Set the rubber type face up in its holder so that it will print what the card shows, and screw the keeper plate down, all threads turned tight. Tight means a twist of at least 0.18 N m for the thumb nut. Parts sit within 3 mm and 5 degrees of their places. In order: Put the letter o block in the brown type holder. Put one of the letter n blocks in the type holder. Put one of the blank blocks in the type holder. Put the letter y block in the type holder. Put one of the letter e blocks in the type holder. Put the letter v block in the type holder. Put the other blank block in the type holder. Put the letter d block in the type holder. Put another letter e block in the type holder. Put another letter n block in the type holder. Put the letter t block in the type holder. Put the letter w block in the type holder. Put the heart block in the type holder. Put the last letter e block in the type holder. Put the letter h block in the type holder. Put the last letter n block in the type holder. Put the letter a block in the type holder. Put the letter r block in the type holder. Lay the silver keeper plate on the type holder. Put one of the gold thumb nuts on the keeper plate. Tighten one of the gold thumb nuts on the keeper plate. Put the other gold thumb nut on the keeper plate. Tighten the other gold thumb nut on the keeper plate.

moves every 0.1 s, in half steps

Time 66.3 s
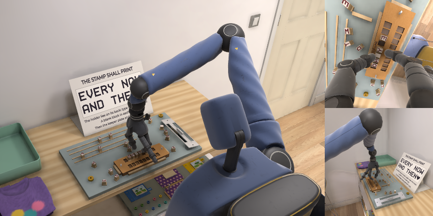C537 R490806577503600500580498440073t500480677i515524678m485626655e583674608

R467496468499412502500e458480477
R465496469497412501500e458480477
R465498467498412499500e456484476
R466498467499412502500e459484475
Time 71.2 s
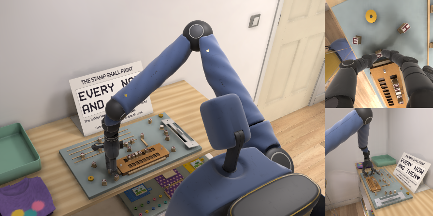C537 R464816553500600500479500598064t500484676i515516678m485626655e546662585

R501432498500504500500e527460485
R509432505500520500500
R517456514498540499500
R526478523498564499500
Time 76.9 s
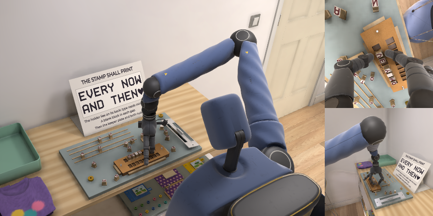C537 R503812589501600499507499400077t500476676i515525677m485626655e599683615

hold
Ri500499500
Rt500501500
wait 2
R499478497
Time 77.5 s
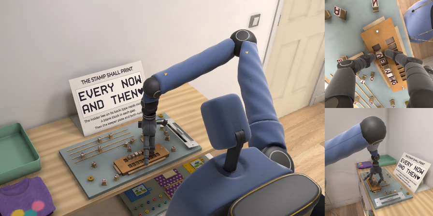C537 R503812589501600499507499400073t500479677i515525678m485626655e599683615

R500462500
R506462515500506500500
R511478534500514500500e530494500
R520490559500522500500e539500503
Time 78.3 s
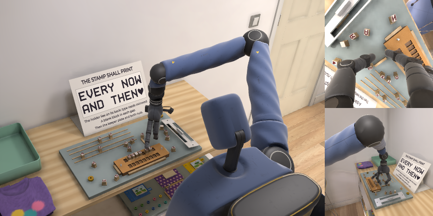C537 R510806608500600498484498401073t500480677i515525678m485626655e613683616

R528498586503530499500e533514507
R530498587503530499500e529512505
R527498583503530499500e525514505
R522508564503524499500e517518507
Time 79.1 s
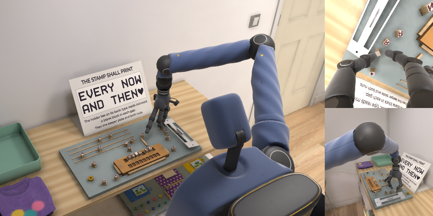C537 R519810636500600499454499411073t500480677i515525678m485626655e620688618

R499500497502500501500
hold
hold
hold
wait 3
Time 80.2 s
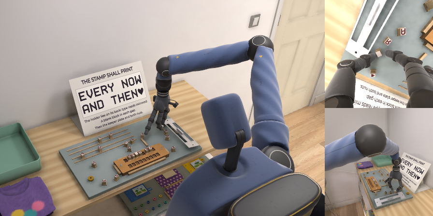C537 R518814637500600499452500412073t500480677i515525678m485626655e620690618

R499514497
R499508497
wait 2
R499498497
hold
Rt500506500i500492501
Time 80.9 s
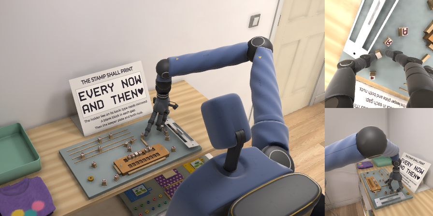C537 R518816636500600500452500412073t500480677i515525678m485626655e619692619

Ri500493501
Rt500505500i500492500
Ri500493499
hold
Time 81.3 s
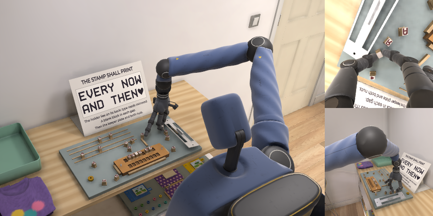C537 R518816637500600500452500412063t500485677i515516679m485626655e619692619

Ri500494499
Rt500502499i500492499
Rt500503499i500491498
Rt500505498i500490497
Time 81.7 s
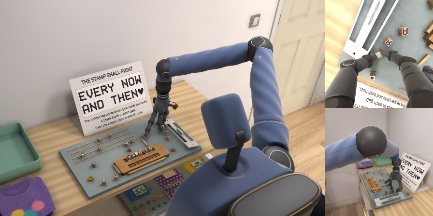C537 R518816637500600500452500412063t500484677i515513679m485626655e619692619

Rt500506498i500491496
Rt500507497
hold
hold
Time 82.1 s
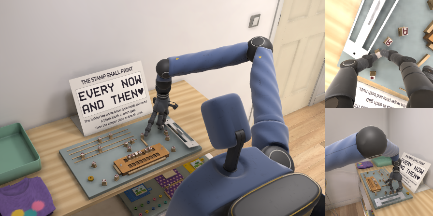C537 R518816637500600500452500412062t500485677i515513679m485626655e619692619

R499462497
R498430495e508466486
R496430482500508500500e505466487
R492456464500518500500e499482493
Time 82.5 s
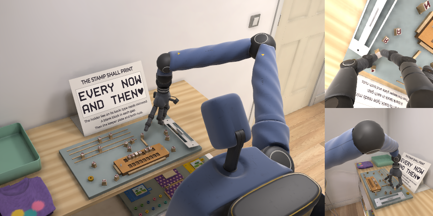C537 R518807636499600500452500413062t500485677i515513679m485626655e621686617

R484480438498530499500
R479492418496542500500
R477496405496548500500
R478496403496548500500
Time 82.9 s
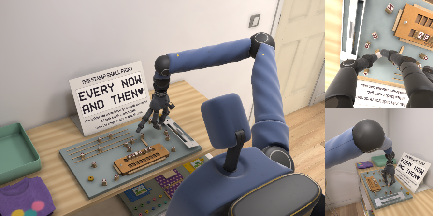C537 R514803620499600498428498431062t500485677i515513679m485626655e619686617

R476498402496548500500e479510505
R476498402496548500500e477508504
R476498402496548500500e475510504
R478498403494548499500e477510505
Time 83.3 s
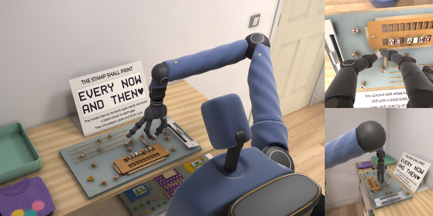C537 R509803599498600497408497460062t500485677i515513679m485626655e614687617

R477496405494548499500
R478498408494548499500
R482500421494540499500
R486504442496528500500
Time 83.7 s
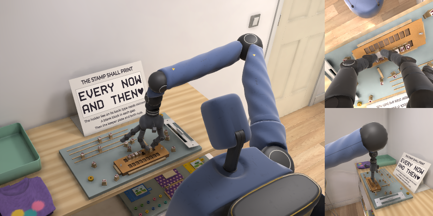C537 R505803582497600494401497490062t500485677i515513679m485626655e606689618

R492518468497516501500
R498532487e492522507
R499524497
hold
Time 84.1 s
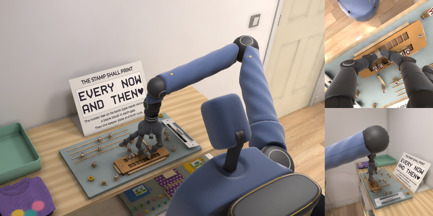C537 R503809577497600493400497500062t500485677i515513679m485626655e604692619

hold
hold
hold
hold
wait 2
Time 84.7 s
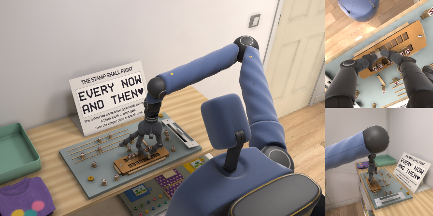C537 R503808577496600493400496500062t500485677i515513679m485626655e604692619

R497502496503502504500
R498508495503504506500
R500508496503502506500
R499506497
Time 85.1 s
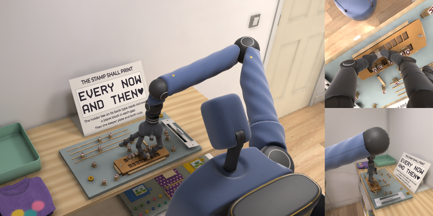C537 R503810577493600494400493502062t500485677i515513679m485626655e605693620

R499504497
R499504497
R499502497
R499504497
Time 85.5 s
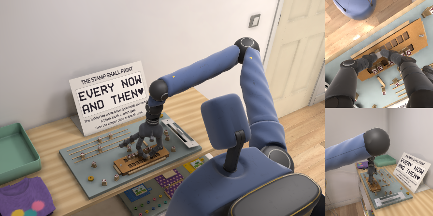C537 R503811577493600495400493501062t500485677i515513679m485626655e605694620

R499504497
R499506497
hold
hold
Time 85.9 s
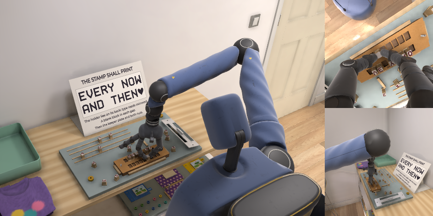C537 R503813577493600495400493501062t500485677i515513679m485626655e605695620

hold
hold
hold
hold
Rt500493500i500507499
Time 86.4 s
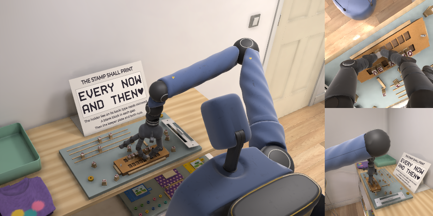C537 R503813577493600495400493501062t500485677i515513679m485626655e605695620

Rt500489500
Ri500507499
Rt500496500i500509500
Rt500503500i500506501
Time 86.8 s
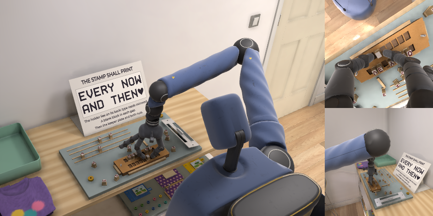C537 R503813577493600495400493501076t500475677i515521677m485626655e605695620

hold
Rt500504500
hold
hold
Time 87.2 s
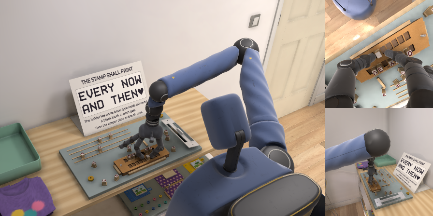C537 R503813577493600495400493501073t500480677i515525678m485626655e605695620

R501478498
R498460499501502498500
R485462506501508498500
R470476518500516496500e478488495
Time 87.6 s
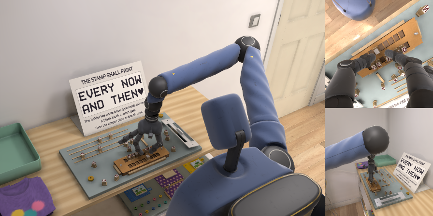C537 R501807578493600495400493505073t500480677i515525678m485626655e605692619

R451488535501526494500e456490492
R434494546504536493500e436496492
R427498549504540493500e427480483
R430500548504540493500e423466474
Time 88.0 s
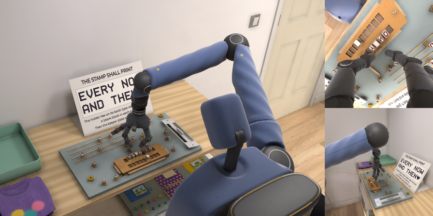C537 R488806588498600497405499531073t500480677i515525678m485626655e592689617

R445506538506532494500e437484481
R464516524505522496500e455508494
R483520511
R495518502
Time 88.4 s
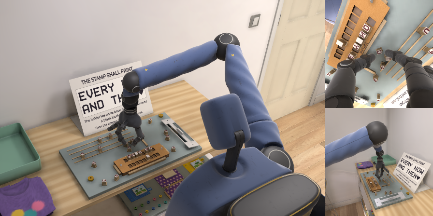C537 R481810593501600499410501543073t500480677i515525678m485626655e582687614

hold
hold
R499496497502500501500
R499498497
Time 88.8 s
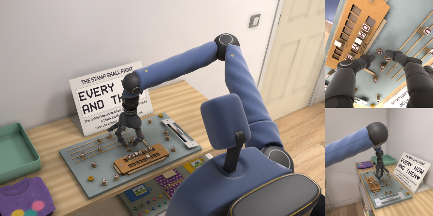C537 R481810593500600500410500543073t500480677i515525678m485626655e582688614

hold
hold
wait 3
R501506498500502500500
R504514497500504500500
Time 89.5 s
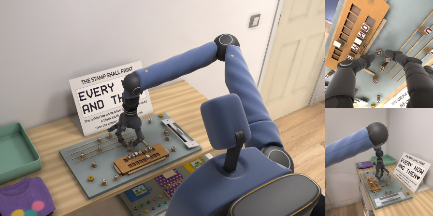C537 R481811593500600500410500544073t500480677i515525678m485626655e582689615

R503520499
R501520498
R497516496
R497510496
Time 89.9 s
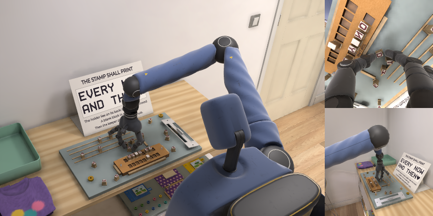C537 R481816593500600500411500545073t500480677i515525678m485626655e581692616

hold
R499498497
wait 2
Rt500504500i500491500
hold
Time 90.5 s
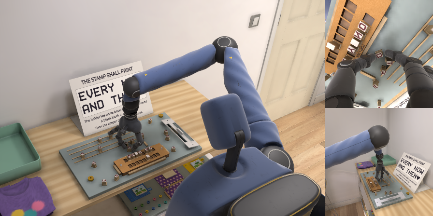C537 R481816593500600500411500545071t500481677i515523679m485626655e581692616

Ri500492500
hold
Rt500502500i500494499
Ri500492498
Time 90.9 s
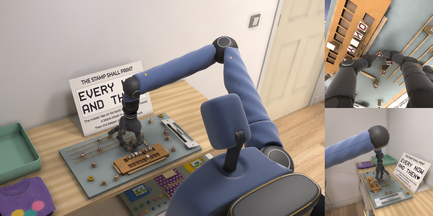C537 R481816593500600500411500545066t500483677i515517679m485626655e581692616

Rt500504499i500490496
Ri500490496
Rt500506498i500491496
Rt500507497i500491496
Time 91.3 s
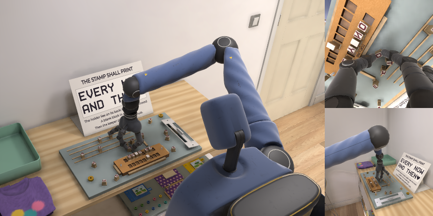C537 R481816593500600500411500545065t500483677i515515678m485626655e581692616

hold
hold
R499464497e506480494
R499432497500498500500e514458487
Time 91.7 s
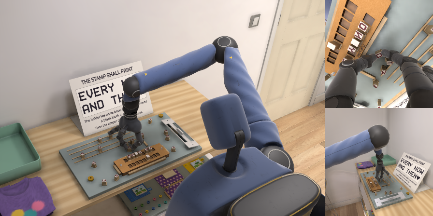C537 R481814593500600500411500545064t500484677i515515678m485626655e581691615

R507430492500482500500
R514454487500464500500
R521478482500444500500
R527490480500428500500e517480494
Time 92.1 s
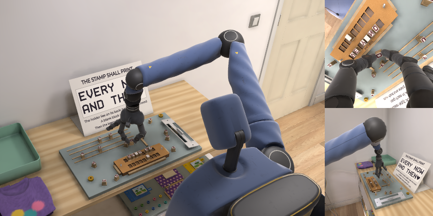C537 R484803591499600500402500521064t500484677i515515678m485626655e586683613

R531498476498420499500e517480494
R531496476498420499500e519480494
R530496475498420499500e518484496
R531498476498420499500e518484496
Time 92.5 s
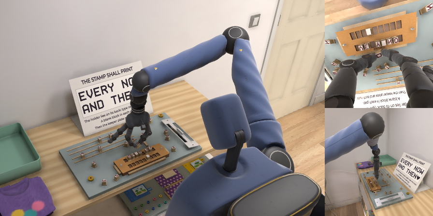C537 R490803587500600500405500470064t500484677i515515678m485626655e590678611

R529498477498420499500e518486496
R530498475500422500500e519484494
R531498476500422500500e519484494
R531496476497420501500e522482494
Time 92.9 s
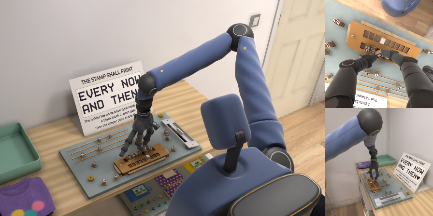C537 R497803582500600500444500417064t500484677i515515678m485626655e593673610

R531496476497420501500
R529498477498424499500
R524500481498436499500
R518504485498452499500
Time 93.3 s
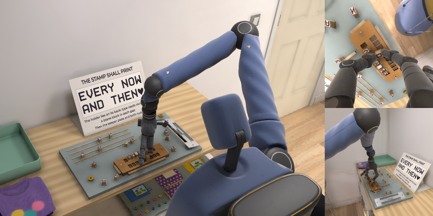C537 R504803578501600499495499400064t500484677i515515678m485626655e597670608

R509508491500474500500e502502501
R503512495500490500500e496504503
R500510496
hold
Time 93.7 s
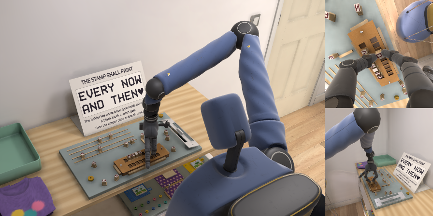C537 R505806577501600498508498400064t500484677i515515678m485626655e597671609

R499498497
hold
hold
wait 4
R499504497502500501500
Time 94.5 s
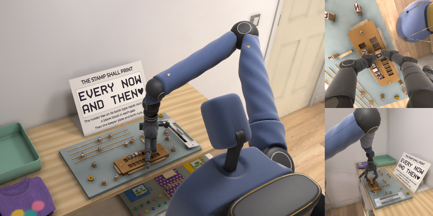C537 R505806577501600498507498400064t500484677i515515678m485626655e597671609

R501512498
R501516498502498501500
R501514498
R499510497
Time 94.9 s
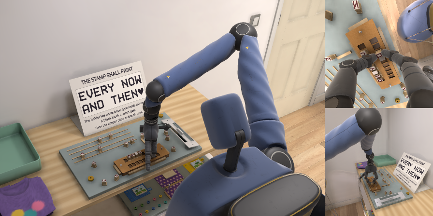C537 R505810577500600499508499400064t500484677i515515678m485626655e596673610

R499508497
R499504497
R499502497
R499502497
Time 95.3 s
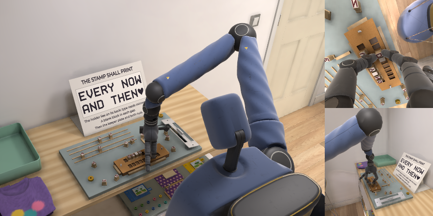C537 R505811577500600499508499400064t500484677i515515678m485626655e596674610

R501504498
R501504498
R499502497
hold
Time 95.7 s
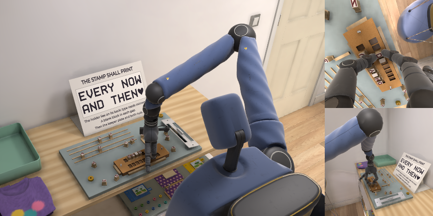C537 R505812577500600499508499400064t500484677i515515678m485626655e595675611

hold
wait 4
Rt500496500i500507499
Rt500495500
Rt500494500i500507499
